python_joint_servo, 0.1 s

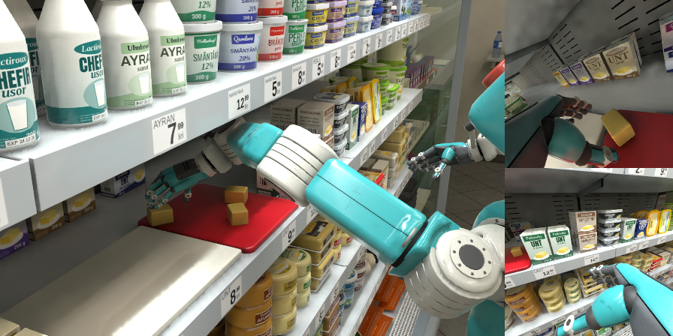R joints 65 48 -40 103 -98 58 -117, 407 -79 70, 0 82 -57, 100 0 -1, 63, tips 10 -8 81, 14 69 82, 3 70 83, -8 70 80, -19 69 68. L joints -50 142 28 59 79 -70 120, 443 405 63, 39 23 -89, 13 -97 -19, 54, tips 10 1 82, 14 -63 83, 3 -63 82, -8 -63 80, -18 -61 71. Torso joints 510. Camera -401 533 421, 89 -30 -34, -32 -95 0
right.servo_j([1.133, 0.843, -0.706, 1.789, -1.716, 1.020, -2.041])
right.gripper.move(0.063)
right.move_thumb(0.010, -0.008, 0.081)
right.move_index(0.014, 0.069, 0.082)
right.move_middle(0.003, 0.070, 0.083)
right.move_ring(-0.008, 0.070, 0.080)
right.move_little(-0.019, 0.069, 0.068)
left.servo_j([-0.875, 2.475, 0.494, 1.031, 1.378, -1.224, 2.095])
left.gripper.move(0.054)
left.move_thumb(0.010, 0.001, 0.082)
left.move_index(0.014, -0.063, 0.083)
left.move_middle(0.003, -0.063, 0.082)
left.move_ring(-0.008, -0.063, 0.080)
left.move_little(-0.018, -0.061, 0.071)
torso.move(0.510)

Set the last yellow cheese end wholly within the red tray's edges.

right.servo_j([1.133, 0.842, -0.707, 1.788, -1.716, 1.019, -2.042])
left.servo_j([-0.913, 2.491, 0.508, 0.963, 1.395, -1.208, 2.062])
left.gripper.move(0.055)
left.move_middle(0.003, -0.062, 0.082)
left.move_ring(-0.008, -0.062, 0.080)
left.move_little(-0.019, -0.063, 0.070)
